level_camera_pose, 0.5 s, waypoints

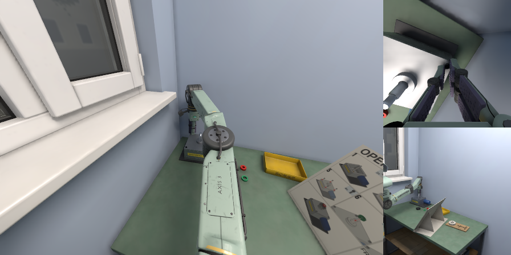R 6 432 676, -3 100 1, -17 -2 99, 8. Base. Camera 535, 0 51 86, 100 0 0
R502608419497600501483498599008 B500500500

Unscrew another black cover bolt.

R501608420498600501406498534007
